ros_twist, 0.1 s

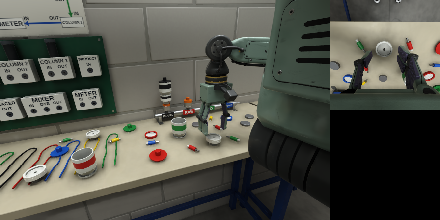R 513 -43 71, 0 0 -100, 2 100 0, 66. Base. Camera 109 229 316, 91 -24 -35, -28 -96 -7

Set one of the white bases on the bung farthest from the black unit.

twist: {linear: {x: 0.000, y: -0.009, z: -0.060}, angular: {x: 0.00, y: 0.00, z: 0.00}}
gripper: {position: 0.066}
cmd_vel: {linear: {x: 0.000, y: 0.000}, angular: {z: 0.00}}
